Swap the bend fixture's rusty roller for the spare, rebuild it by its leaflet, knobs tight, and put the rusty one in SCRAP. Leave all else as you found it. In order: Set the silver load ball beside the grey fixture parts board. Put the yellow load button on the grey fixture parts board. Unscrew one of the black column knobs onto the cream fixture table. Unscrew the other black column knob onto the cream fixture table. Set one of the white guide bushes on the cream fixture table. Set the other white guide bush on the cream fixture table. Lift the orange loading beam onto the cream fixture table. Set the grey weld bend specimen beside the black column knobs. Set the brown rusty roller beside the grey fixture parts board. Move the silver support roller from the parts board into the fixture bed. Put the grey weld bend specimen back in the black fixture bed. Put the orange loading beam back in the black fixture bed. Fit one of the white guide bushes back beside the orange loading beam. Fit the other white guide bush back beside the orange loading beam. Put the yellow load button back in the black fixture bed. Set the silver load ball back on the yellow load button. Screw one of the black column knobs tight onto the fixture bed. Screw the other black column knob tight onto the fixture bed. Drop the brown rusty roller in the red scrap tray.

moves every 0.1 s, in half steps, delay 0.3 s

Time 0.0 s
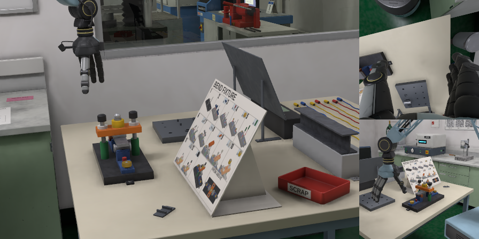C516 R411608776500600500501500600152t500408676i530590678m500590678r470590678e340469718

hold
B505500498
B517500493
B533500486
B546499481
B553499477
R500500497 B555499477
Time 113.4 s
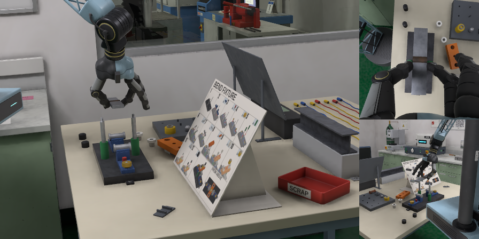C516 R446605685489590541597500525028t500474675i530595676m500526678r470594676e365469672

R498590501
R498570501
R500540503
hold
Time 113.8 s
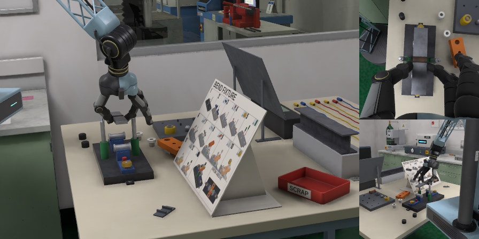C516 R447620684489590542597500525028t500474675i530595676m500526678r470594676e373474666

R500500500
hold
hold
R499512498
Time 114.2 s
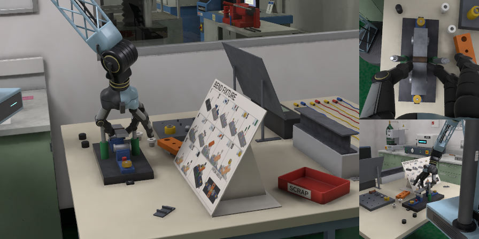C516 R448628684489590541597500525028t500474675i530595676m500526678r470594676e379479663

R497528500t500526489m500458480
R499532498t500509497m500484495
R500524500502502499500t500499500m500500501
R500512500m500500499
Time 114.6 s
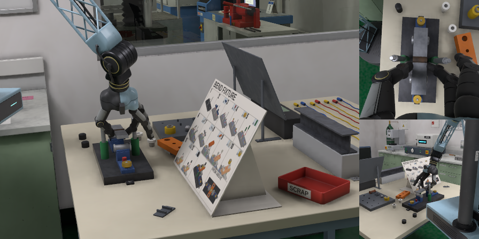C516 R447629684490591541597500525028t500474675i530595676m500526678r470594676e379479662

Rm500500499
Rt500499500m500500499
Rt500497500m500502500
Rt500493500i500510495m500505500r500510495
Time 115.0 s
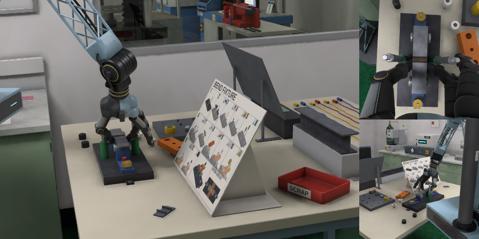C516 R447634684490590542597499524033t500472675i530595676m500529678r470594676e382482660

Rt500492500i500519490m500506500r500519489
Rt500494500i500520488m500504500r500520488
Rt500497500i500515489m500501500r500519487
R499496498i500511491r500513490
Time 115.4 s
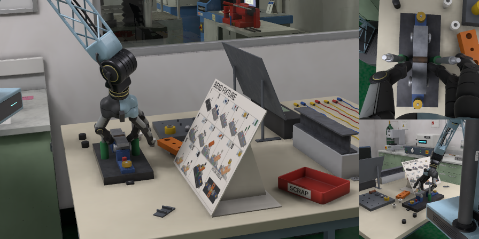C516 R447634684490590542597499524040t500468675i530599674m500532678r470599674e382482660

R500484493t500497501i500512490
R504466485498500501500t500495501m500501500r500505496
R515438480497498500500t500493500i500505496m500505500r500503498
R527416483494496499500t500491500i500503497m500508500
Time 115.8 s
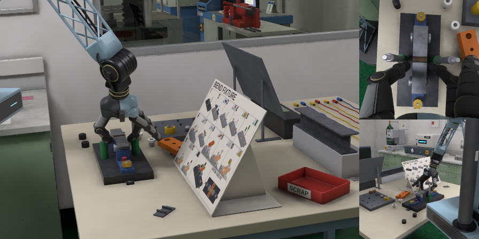C516 R447633683490590542597499524045t500465675i530616664m500534678r470621660e382482660

R548408505488492496500t500490500m500511500
R569414532479488495500m500508500
R589436560474484494500
R595458575471482491500
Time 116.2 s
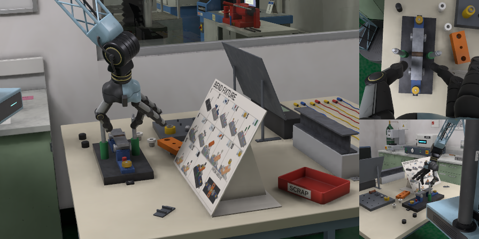C516 R451620680490592539597499526058t500458676i530623658m500539678r470625657e377477664

R593488584473482490500
R588508587473482490500
R582540582475484488500
R575566575476484487500
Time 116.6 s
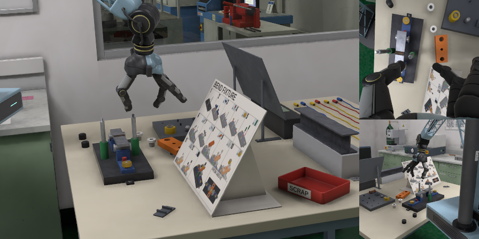C516 R469608692492598521593500537069t500453676i530625657m500545678r470624657e379474677

R555588557483488490500
R535596539489492491500
R518582519
R505558507
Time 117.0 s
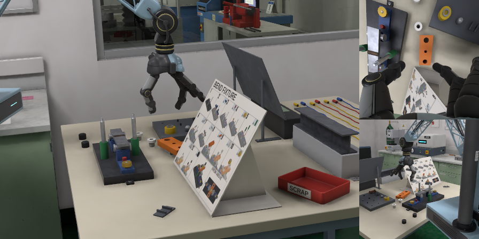C516 R486617708497600503588501548070t500452676i530625657m500545678r470624657e392481690

R500530500
R499512498
hold
hold
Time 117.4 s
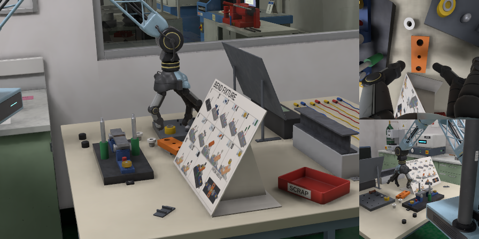C516 R489632712500600500587500549070t500452676i530625657m500545678r470624657e402488695

R500514500
R500532500
R500550500
R500556497
